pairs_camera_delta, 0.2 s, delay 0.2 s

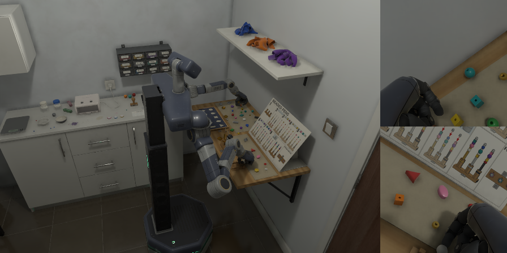R 334 227 1765, -4 74 67, 96 -16 23, 2, tips 18 33 106, 18 57 108, 6 44 69, -10 41 61, -21 40 56. L 407 -165 2296, 0 82 57, -95 17 -26, 11, tips 17 -28 107, 17 -66 108, 6 -43 74, -10 -40 66, -21 -39 59. Base. Camera 2062, 0 -82 -57

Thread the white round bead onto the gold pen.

R: position x=+9 y=-51 z=+21 rotation rx=-8.9 ry=+4.7 rz=+2.3 grip=-2 thumb thumb_x=+0 thumb_y=+1 thumb_z=-1 index index_x=+0 index_y=-2 index_z=-2 middle middle_x=+0 middle_y=+0 middle_z=+0 ring ring_x=+0 ring_y=+0 ring_z=+0 little little_x=+0 little_y=+0 little_z=+1 | L: position x=+0 y=+0 z=+0 thumb thumb_x=+0 thumb_y=+0 thumb_z=+0 index index_x=+0 index_y=+0 index_z=+0 middle middle_x=+0 middle_y=+0 middle_z=+0 ring ring_x=+0 ring_y=+0 ring_z=+0 little little_x=+1 little_y=+0 little_z=+1
